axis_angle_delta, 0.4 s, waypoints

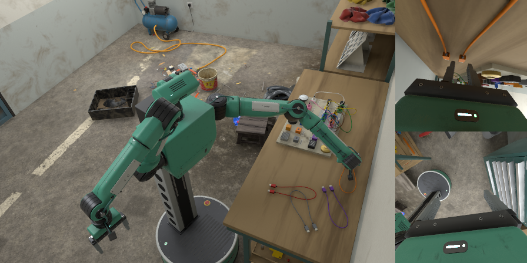R 261 -537 420, 0 0 -100, 0 -100 0, 110. L 633 667 34, -29 65 -70, -91 -41 0, 30. Base. Camera 984 -663 1471, -56 47 -68, 72 68 -12

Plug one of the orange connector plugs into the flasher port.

right position: 0.0 0.0 0.0; rotation: -0.54 -0.84 0.00 0.1
left position: 0.0 -0.1 -1.9; rotation: -0.08 0.20 -0.98 0.5
base: 0.0 0.0 0.0
